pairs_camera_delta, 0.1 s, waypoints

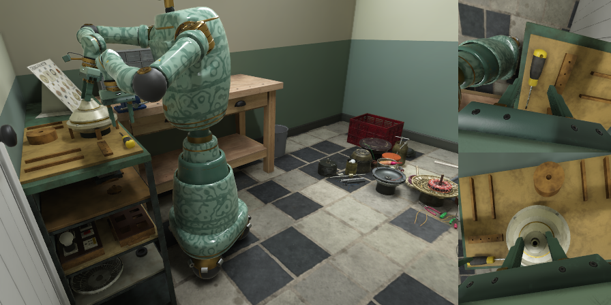R -583 -226 1144, -24 95 19, -64 -30 71, 44. L -396 -117 1048, 5 91 42, -85 26 -46, 54. Base. Camera 1237, -5 -91 -42

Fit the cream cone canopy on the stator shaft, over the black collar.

R: position x=+0 y=+5 z=+2 grip=-3 | L: position x=+0 y=+0 z=+0 rotation rx=+0.0 ry=+0.2 rz=+0.4 | base forward=+0 left=+0 turn_left=+0.0
